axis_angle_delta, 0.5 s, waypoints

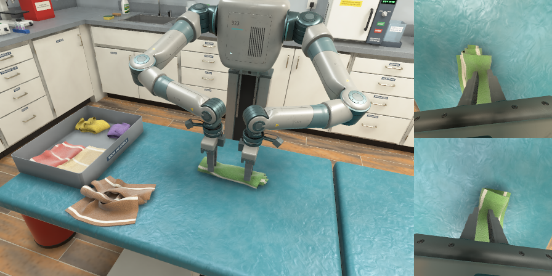R 569 -11 43, -10 0 -99, -99 0 10, 22. L 574 133 45, -10 0 -99, 99 0 -10, 22. Base. Camera 1355 207 724, -79 -24 -56, -31 95 3

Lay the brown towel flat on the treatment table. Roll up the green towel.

right position: -0.6 0.3 2.5; rotation: 0.01 -1.00 0.01 4.5
left position: -1.1 0.2 2.5; rotation: -0.03 -1.00 -0.01 4.4
base: 0.0 0.1 0.0
